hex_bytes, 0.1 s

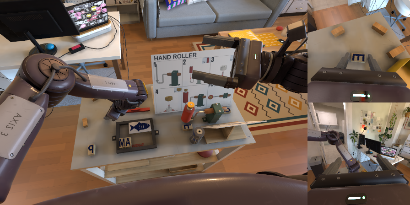R 121 243 300, -93 7 35, 34 -13 93, 110. L -228 664 383, -59 79 20, 33 0 95, 57. Base. Head -8 56. Camera 692, 0 83 56, 100 0 0

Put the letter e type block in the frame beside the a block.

8008008008008008000008038027FD800800800D8F800800800800800
